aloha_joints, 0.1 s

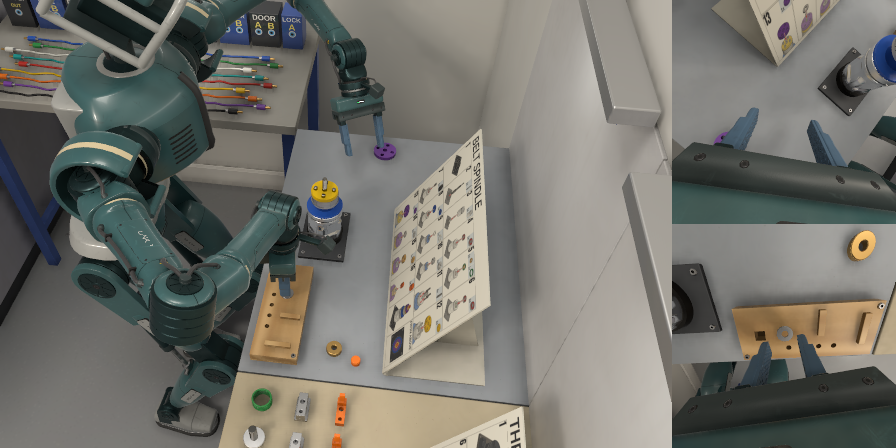R joints 103 50 -117 130 -94 72 68, 333 -183 64, 0 0 -100, 18 -98 0, 37. L joints 96 64 -105 116 -87 51 -10, 452 185 106, 25 -43 -87, -87 -50 0, 69. Torso joints 372. Base. Camera 517 -911 1103, -8 65 -76, 99 13 1
[1.670, 1.109, -1.827, 2.028, -1.515, 0.886, -0.174, 0.63, 1.806, 0.881, -2.048, 2.275, -1.645, 1.254, 1.189, 0.34, 0.372, 0.000, 0.000, 0.000]

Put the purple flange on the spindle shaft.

[1.611, 1.146, -1.817, 1.892, -1.430, 0.875, -0.389, 0.63, 1.806, 0.881, -2.048, 2.275, -1.645, 1.255, 1.189, 0.34, 0.372, 0.000, 0.000, 0.000]
